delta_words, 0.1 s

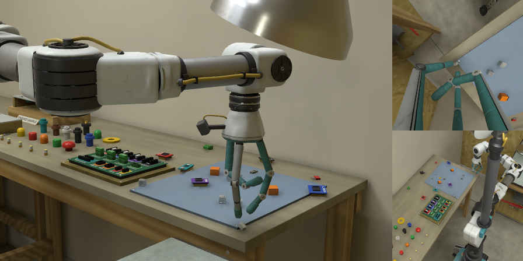R 96 380 985, 0 100 0, 30 0 96, 40, tips 0 -18 200, -38 -22 123, -15 9 200. Base. Camera 418, 0 22 98, 100 -2 0

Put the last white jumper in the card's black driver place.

R right 1 down 4 open 1t500500500i500500500m500500500 B500500500
